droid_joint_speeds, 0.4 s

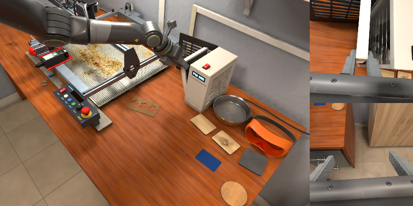R joints 3 24 102 55 -67 135, 517 -249 230, 52 51 -68, 73 -68 5, 110. L joints 14 41 59 -145 39 37, 578 605 161, 60 24 -76, 67 -67 32, 19. Torso joints 888. Camera 477 -111 704, -1 68 -73, 100 3 2

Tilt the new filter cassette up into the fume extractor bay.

[0.00, 0.00, -0.01, 0.00, 0.00, 0.00, 0.00, 0.00, -0.01, -0.19, 0.48, -0.26, -0.28, 1.00, 0.000]
